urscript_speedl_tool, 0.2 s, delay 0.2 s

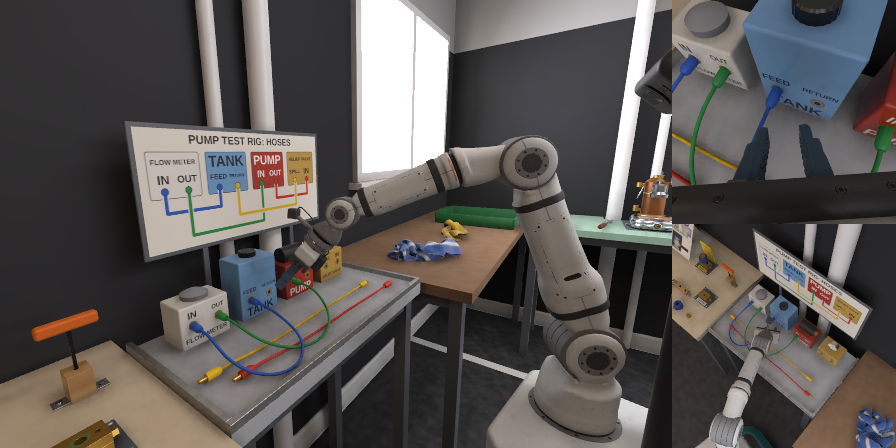R -133 289 733, -66 75 10, 16 0 99, 30. Camera 391, 0 20 98, 100 2 0

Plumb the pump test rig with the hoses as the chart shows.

speedl(in_tool([0.039, -0.144, 0.060, 0.49, 0.01, -0.55]), a=5)
rq_move(194)
